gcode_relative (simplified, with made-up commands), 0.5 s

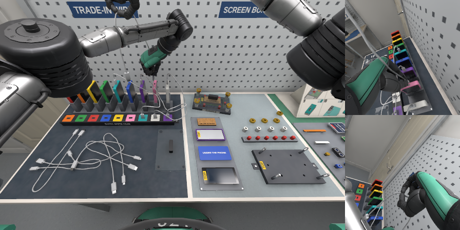R 559 153 415, 15 43 -89, 30 84 45, 0, tips 18 38 106, 19 52 108, 6 45 64, -10 42 58, -22 41 52. L 621 86 205, 26 2 -97, 11 -99 0, 0, tips 15 -38 125, 17 -50 125, 6 -44 67, -10 -42 59, -21 -41 54. Base. Head 0 43. Camera 118 0 490, 67 0 -74, 0 -100 0

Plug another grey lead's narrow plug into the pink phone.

G4 P0
